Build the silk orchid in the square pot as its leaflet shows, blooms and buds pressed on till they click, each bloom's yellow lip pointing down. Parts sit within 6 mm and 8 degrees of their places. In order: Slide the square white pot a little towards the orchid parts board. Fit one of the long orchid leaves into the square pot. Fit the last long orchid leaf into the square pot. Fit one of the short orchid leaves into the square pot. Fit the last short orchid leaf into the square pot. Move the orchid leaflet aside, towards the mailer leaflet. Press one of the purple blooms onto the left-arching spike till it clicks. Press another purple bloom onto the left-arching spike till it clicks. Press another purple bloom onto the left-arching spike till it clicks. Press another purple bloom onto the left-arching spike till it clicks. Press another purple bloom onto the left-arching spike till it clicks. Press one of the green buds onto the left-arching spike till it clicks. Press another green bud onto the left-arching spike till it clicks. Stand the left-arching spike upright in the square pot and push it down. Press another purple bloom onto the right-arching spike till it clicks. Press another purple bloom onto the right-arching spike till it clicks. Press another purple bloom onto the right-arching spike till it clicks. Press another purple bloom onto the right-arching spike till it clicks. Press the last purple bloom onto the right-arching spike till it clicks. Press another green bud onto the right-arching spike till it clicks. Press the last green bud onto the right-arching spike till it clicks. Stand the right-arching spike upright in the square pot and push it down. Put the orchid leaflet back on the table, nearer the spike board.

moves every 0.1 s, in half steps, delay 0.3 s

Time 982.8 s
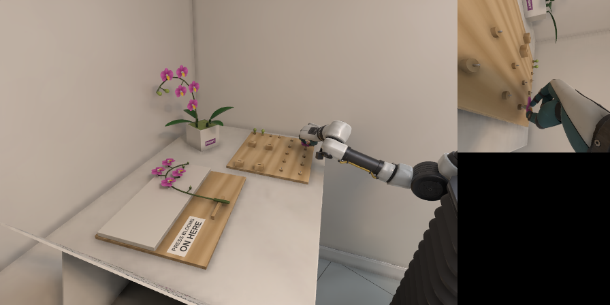C528 R593623506527571566419480554003t514535624i515562626m506544569r490541561l478540555e661611415

hold
hold
R501496496
R501490496
R499488496
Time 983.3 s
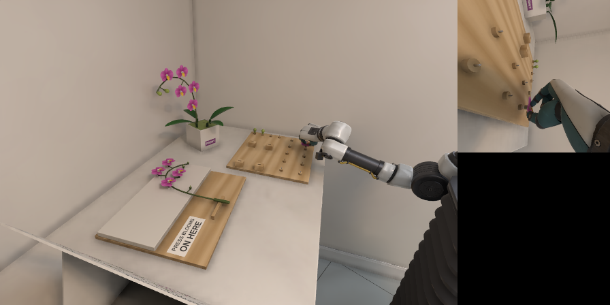C528 R592624506527570566419480554002t513535624i515562626m506544569r490541561l478540555e661611415

hold
hold
hold
hold
R503498497
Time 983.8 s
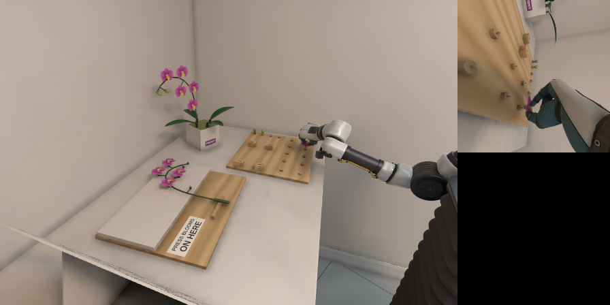C528 R592622506527571565419480555003t515535624i515562626m506544569r490541561l478540555e660611415

Rt499503499m500500499
R503500497
R501502498
R500506498
R500504498
R499502496
